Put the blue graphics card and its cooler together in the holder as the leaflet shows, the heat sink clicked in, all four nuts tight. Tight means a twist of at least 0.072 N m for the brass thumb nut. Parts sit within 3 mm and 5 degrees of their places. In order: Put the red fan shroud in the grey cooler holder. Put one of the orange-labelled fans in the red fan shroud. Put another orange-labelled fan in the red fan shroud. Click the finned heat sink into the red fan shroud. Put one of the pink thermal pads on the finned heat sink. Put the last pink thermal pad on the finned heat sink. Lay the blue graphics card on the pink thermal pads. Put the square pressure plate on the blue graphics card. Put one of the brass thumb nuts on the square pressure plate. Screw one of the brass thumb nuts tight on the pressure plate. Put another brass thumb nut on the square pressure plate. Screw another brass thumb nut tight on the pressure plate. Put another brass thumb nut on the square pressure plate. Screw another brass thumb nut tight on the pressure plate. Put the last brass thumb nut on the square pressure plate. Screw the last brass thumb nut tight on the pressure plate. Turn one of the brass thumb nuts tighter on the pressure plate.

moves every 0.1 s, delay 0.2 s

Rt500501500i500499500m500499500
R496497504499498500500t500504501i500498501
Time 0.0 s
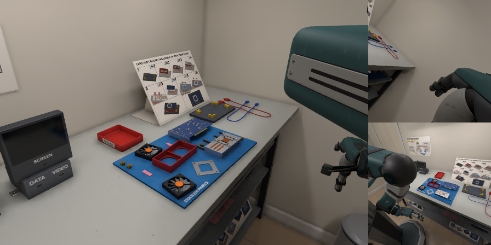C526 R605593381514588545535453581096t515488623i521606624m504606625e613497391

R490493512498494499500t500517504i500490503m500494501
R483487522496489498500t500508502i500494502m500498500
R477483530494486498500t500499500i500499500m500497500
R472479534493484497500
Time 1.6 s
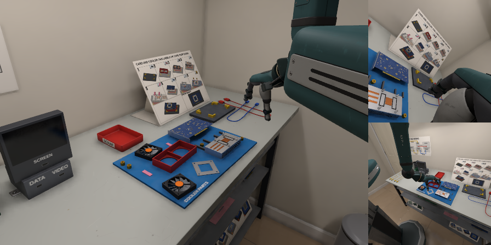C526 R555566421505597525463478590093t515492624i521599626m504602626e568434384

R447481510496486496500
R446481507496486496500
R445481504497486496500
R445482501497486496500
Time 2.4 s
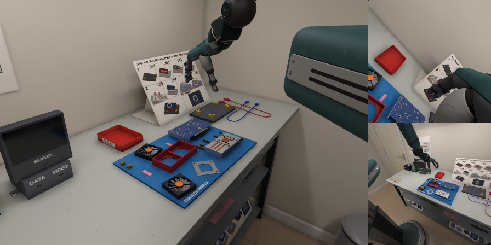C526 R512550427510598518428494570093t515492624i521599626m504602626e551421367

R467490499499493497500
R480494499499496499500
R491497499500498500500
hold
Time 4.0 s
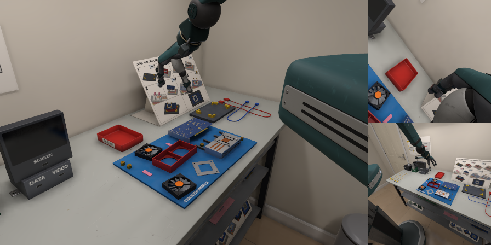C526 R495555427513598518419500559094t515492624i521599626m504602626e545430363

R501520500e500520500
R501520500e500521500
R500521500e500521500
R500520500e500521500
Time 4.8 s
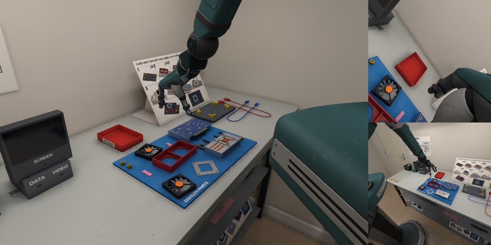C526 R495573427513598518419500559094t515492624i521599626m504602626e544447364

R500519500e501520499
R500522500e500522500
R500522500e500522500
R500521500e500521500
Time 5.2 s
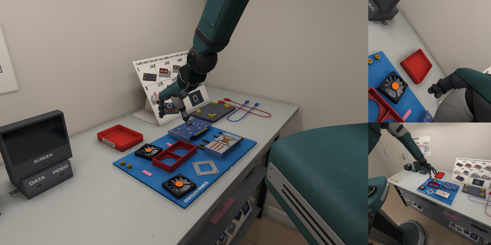C526 R495582427513598518419500559094t515492624i521599626m504602626e544456364

R500520500e500520499
R501521500e500521500
R501521500e500521500
R500520500e500520500
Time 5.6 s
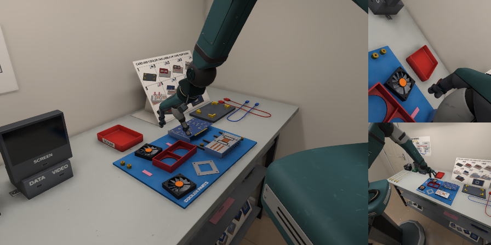C526 R495591427513598518419500559094t515492624i521599626m504602626e544465364

R500517500e501518498
R500512500e502515497
R500507500e502509497
hold
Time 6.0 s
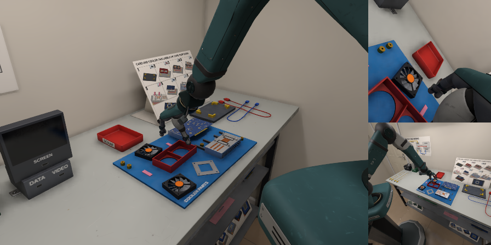C526 R495599427513598518419500559094t515492624i521599626m504602626e545474364

hold
hold
hold
hold
R501510496501499500500
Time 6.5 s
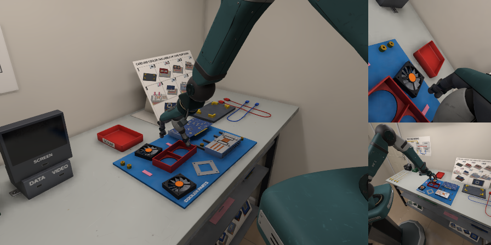C526 R495599427513598518419500559094t515492624i521599626m504602626e545476363

R502520492501498499500
R502525493501498499500
R501523495
R500520498500499500500
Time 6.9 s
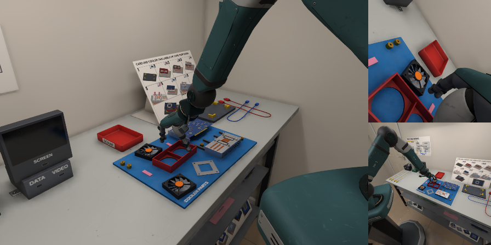C526 R496605425513597519418500558094t515492624i521599626m504602626e544478364

R500517499
R500511499
R500504500
hold
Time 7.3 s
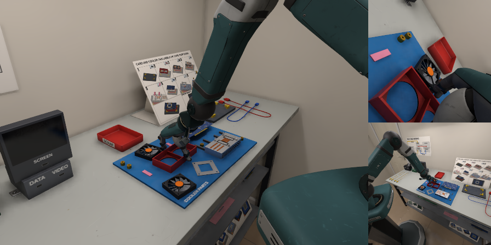C526 R496613424514597519418500557094t515492624i521599626m504602626e541483367

hold
Rt500505500i500500499m500496500
Ri500500499
Ri500502499m500495500
Rt500504500i500507498m500495500
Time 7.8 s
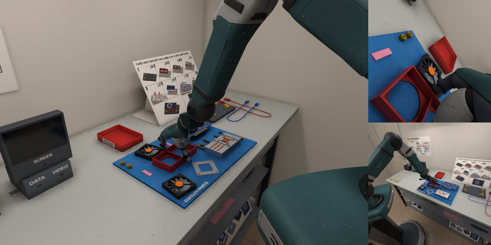C526 R496613424513597519418500557092t515493625i521599626m504601625e541484368

Rt500505500m500495500
Rm500495500
Rt500504500m500495500
Rt500498500m500495500
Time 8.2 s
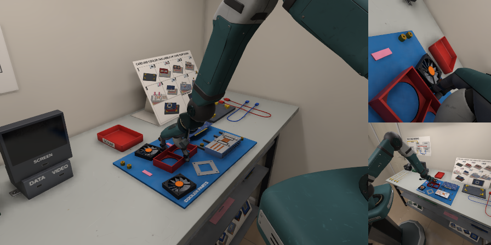C526 R496613424513597519418500557083t515499625i521601626m504594625e541484368

Rt500501500i500501500m500500499
Rt500508501i500496501m500499500
Rt501517500i500492502m500497500
Rt501520500i500489503m500493500
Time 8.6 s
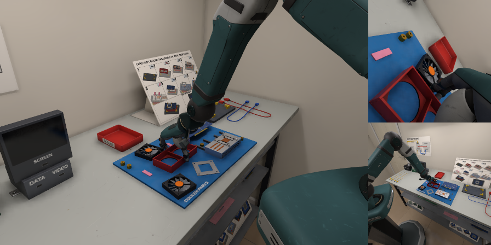C526 R496613424513597519418500557082t515500624i521603625m504591625e541484368

Rt500516500
Rt500516499i500492501m500488499
hold
hold
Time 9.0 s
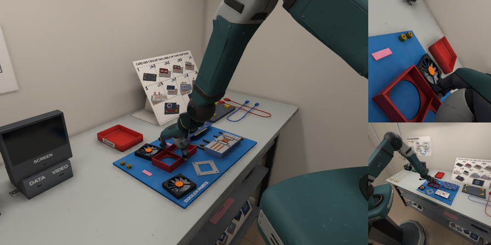C526 R496613424513597519418500557075t516506625i521597627m504593625e541484368

Ri500496501
R500494500
R500482500
R500471500
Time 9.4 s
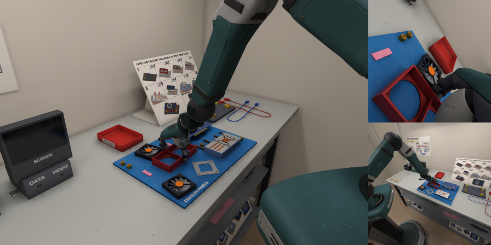C526 R496613424513597519418500557073t516506625i521595627m504592625e541484368

R500466499
R496468494500498500500
R488473487500496500500t498516499i500494501m501489499
R480482476500494500500
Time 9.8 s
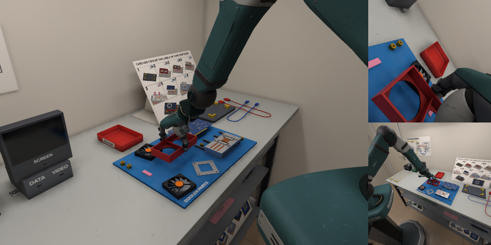C526 R496601424513597519418500557074t516505625i521596627m504592625e544477363

R472492467500491500500
R466499461500489500500
R465502458500489500500
R466501457500489500500t501517500i500496501
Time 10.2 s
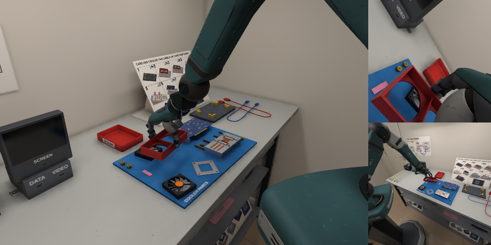C526 R486595413511597521412500548073t514505625i521594627m504592625e544471356

R467501455499489500500
R468501453499489500500
R470501451500489500500
R472501450500489501500
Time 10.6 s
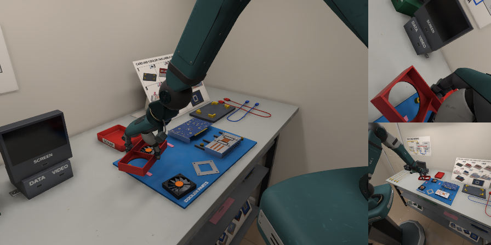C526 R473596396508597522406500533074t515505625i521596627m504592625e538471349

R474501449500489500500
R476501448500489500500
R479501448500489500500
R481501447500489500500
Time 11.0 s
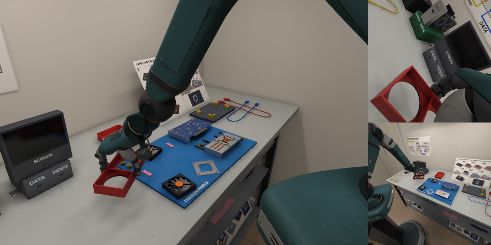C526 R462596376504597523401500517074t515505625i521596627m504592625e533471341

R483501446500488500500
R485501445500488500500
R487501444499489500500
R489501445499489500500
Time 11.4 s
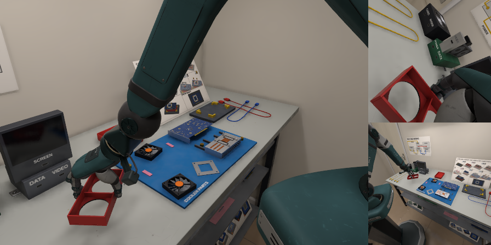C526 R454597355500597524400500500074t515505625i521596627m504592625e529471332

R491501448500489500500
R492501455500491500500
R494500465499493500500
R497500477499496500500
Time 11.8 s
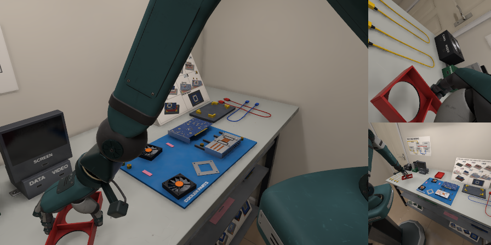C526 R450597334497597524401501484074t515505625i521596627m504592625e526471323

hold
R500500496
hold
hold
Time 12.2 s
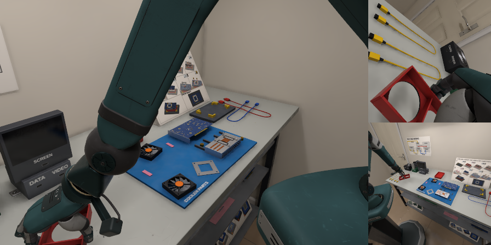C526 R449597326496597523402501480074t515505625i521596627m504592625e526471319

hold
Rt502517499i499494501 B500500499
B500500493
B500500480
R500500501 B500500465
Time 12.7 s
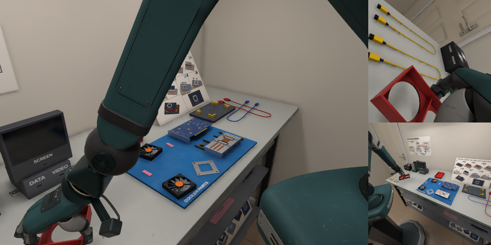C526 R449598326496597523402500480074t516505625i521596627m504592625e526471319

B500500451
R500499501 B500500440
R501499501t499517500 B500500431
B500500426
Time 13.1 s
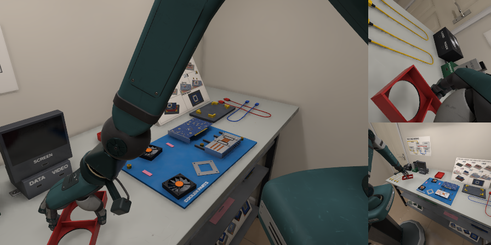C526 R452598341498597523400501491074t517505625i521595627m504592625e528471324

B500500423
B500500424
B500500428
B500500434
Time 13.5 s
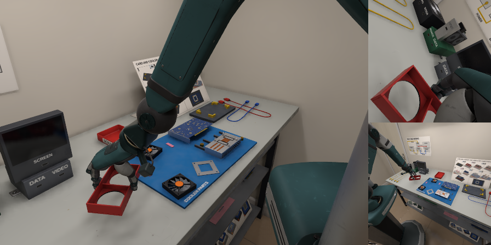C526 R465597369503597523401501512074t516505625i521595627m504592625e534471336

B500500444
B500500456
B500500471
B500500485
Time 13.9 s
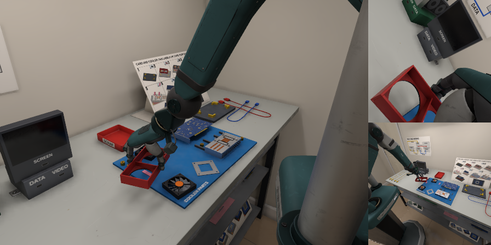C526 R479597390507597522405500530074t516505625i521595627m504592625e542471345

R499500499t498517499i500496501 B503500496
B510500500
B520500501
B531500501
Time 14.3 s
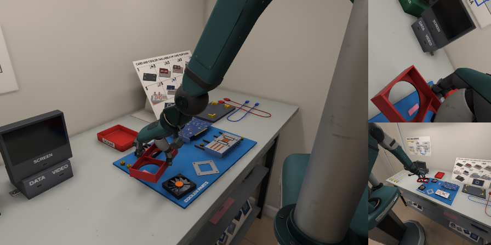C526 R483597394508597522406500534074t515505625i521596627m504592625e545471348

B540500500
B548500500
B555500500
Rt501517499i499494501m500490500 B561500500
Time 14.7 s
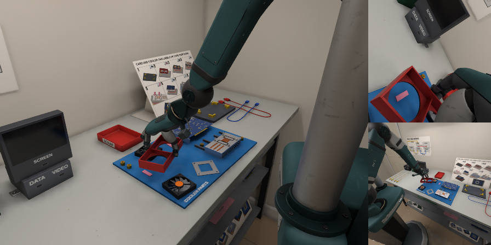C526 R488598407508597522406500534075t514505625i521596627m504592625e549471359

B566500500
B570500500
B572500500
B572500499
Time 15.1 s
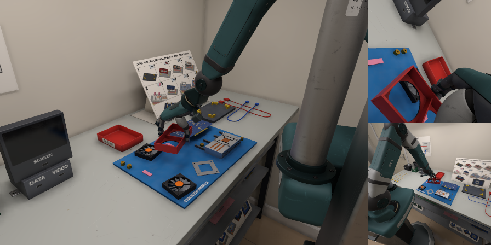C526 R496598431508597522406500533074t515505625i521595627m504592626e557471382

B572500499
B569500500
B565500500
B560500500
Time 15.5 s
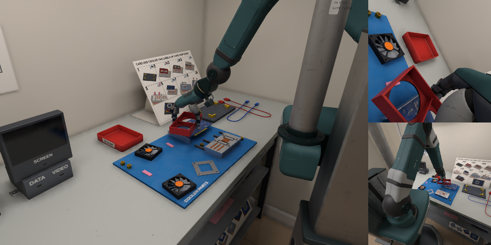C526 R507598459508597522406500534074t515505625i520595627m504592626e568471410

B554500500
B547500500
B538500500
B529500500
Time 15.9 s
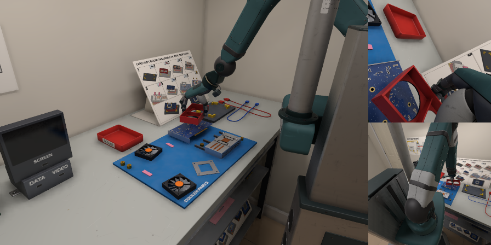C526 R515598482508597522406500534074t515505625i520595627m504592626e576471434

R500499499501500500500 B519500500
B509500499
B502500492
B500500478
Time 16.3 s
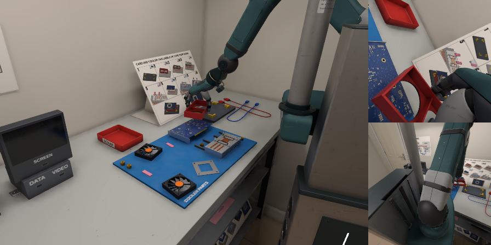C526 R519598493508597522406500533074t515505625i520595627m504592626e581471446

B500500459
R502500502 B500500444
B499500436
B499500434
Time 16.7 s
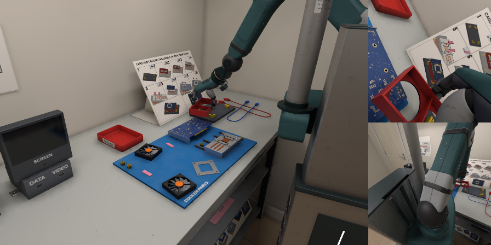C526 R527598501510597522409500541074t515505625i520595627m504592626e584471449

B500500439
B500500450
B500500466
B500500485
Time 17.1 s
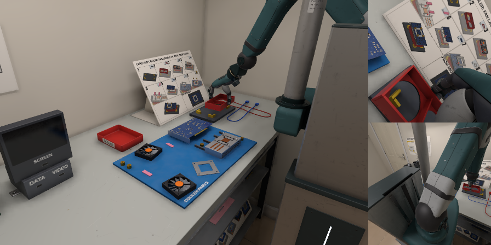C526 R547598516513597519418500557074t515505625i520595627m504592626e594471455

R499499499
hold
hold
R500500500
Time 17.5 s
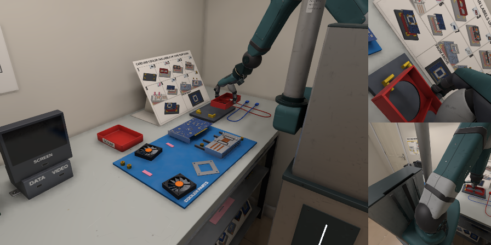C526 R552597519514597519420500560074t515505625i520595627m504592626e598471456

R500500500500500500500
hold
hold
R493499507
R485499515
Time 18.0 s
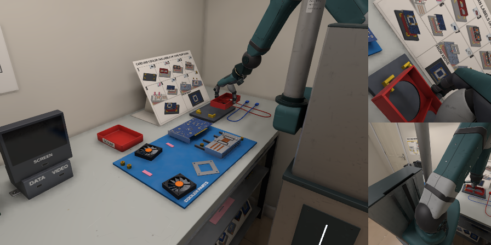C526 R552598519514597519420500560074t515505625i520595627m504592626e597471456

R479500522500499500500
R477499524
R480499521
R485499515
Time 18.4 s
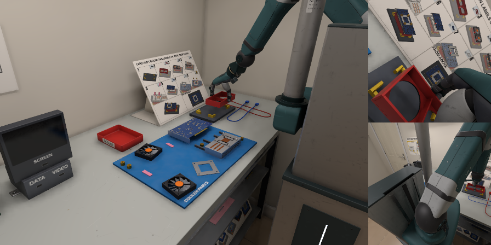C526 R546598526514597518420501559074t515505625i520595627m504592626e595474459

R491499508501500501500
hold
hold
hold
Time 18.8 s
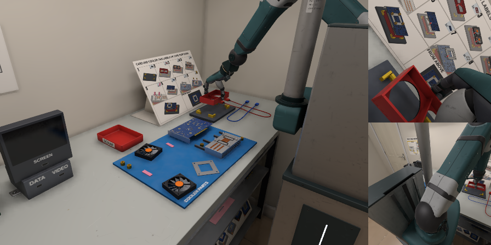C526 R540597531514597519419500559074t515505625i520595627m504592626e593478461

R499512499
R498524498
R498528498
R499523499
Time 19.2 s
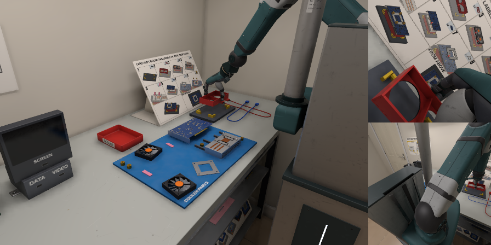C526 R540600531513597519419499559074t515505625i520595627m504592626e592479462

R500519499
R500516499i500496501
R500510499500500500500
hold
